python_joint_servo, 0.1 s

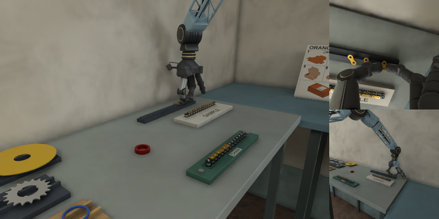R joints 18 63 -5 68 6 48 51, 845 -306 885, 1 0 -100, 24 -97 0, 6, tips 0 -16 158, 30 125 157, 0 13 160, -30 125 157. Torso joints 606. Camera 221 524 1159, 65 -70 -30, -74 -68 0
arm.servo_j([0.323, 1.105, -0.092, 1.187, 0.113, 0.845, 0.895])
arm.gripper.move(0.006)
arm.move_thumb(0.000, -0.016, 0.158)
arm.move_index(0.030, 0.125, 0.157)
arm.move_middle(0.000, 0.013, 0.160)
arm.move_ring(-0.030, 0.125, 0.157)
torso.move(0.606)

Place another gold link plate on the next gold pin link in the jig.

arm.servo_j([0.322, 1.107, -0.091, 1.186, 0.113, 0.846, 0.896])
arm.gripper.move(0.000)
arm.move_thumb(0.000, -0.015, 0.156)
arm.move_index(0.030, 0.117, 0.163)
arm.move_middle(0.000, 0.008, 0.157)
arm.move_ring(-0.030, 0.118, 0.163)
